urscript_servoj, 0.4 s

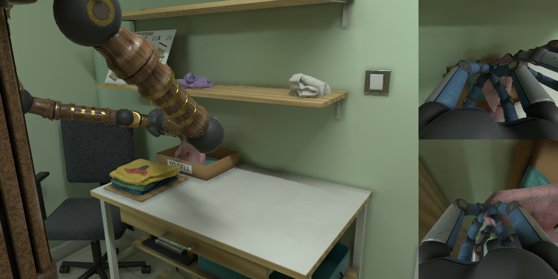R joints 12 44 -81 79 -27 -51 -51, 869 162 223, 93 24 -29, -37 69 -62, 6, tips 0 -13 175, 10 1 173, 1 12 174, -10 -3 173. L joints 65 55 -106 90 -14 -9 -147, 866 247 210, 87 -41 -28, -6 -64 76, 4, tips 0 12 174, 11 3 173, -2 -12 175, -12 -1 175. Torso joints 452. Base. Camera -358 -874 617, 76 59 -28, 61 -79 -4
servoj([0.2079, 0.7712, -1.4222, 1.3744, -0.4676, -0.8852, -0.8959]) # right
rq_move(247) # right
set_thumb([0.000, -0.013, 0.175]) # right
set_index([0.010, 0.001, 0.173]) # right
set_middle([0.001, 0.012, 0.174]) # right
set_ring([-0.010, -0.003, 0.173]) # right
servoj([1.1412, 0.9655, -1.8416, 1.5707, -0.2407, -0.1500, -2.5733]) # left
rq_move(249) # left
set_thumb([0.000, 0.012, 0.174]) # left
set_index([0.011, 0.003, 0.173]) # left
set_middle([-0.002, -0.012, 0.175]) # left
set_ring([-0.012, -0.001, 0.175]) # left
set_torso([0.452])
set_base([0.000, 0.000, 0.0000])

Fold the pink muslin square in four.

servoj([0.1334, 0.8340, -1.3911, 1.2033, -0.4470, -0.7931, -0.8369]) # right
rq_move(255) # right
set_thumb([0.000, 0.001, 0.166]) # right
set_index([-0.013, 0.000, 0.157]) # right
set_middle([0.000, -0.011, 0.158]) # right
set_ring([0.011, 0.000, 0.158]) # right
servoj([1.0242, 0.9496, -1.7579, 1.4067, -0.2536, -0.0853, -2.5567]) # left
rq_move(255) # left
set_thumb([0.000, -0.002, 0.165]) # left
set_index([-0.011, 0.000, 0.158]) # left
set_middle([0.000, 0.012, 0.157]) # left
set_ring([0.012, 0.000, 0.157]) # left
set_base([0.000, 0.000, 0.0001])
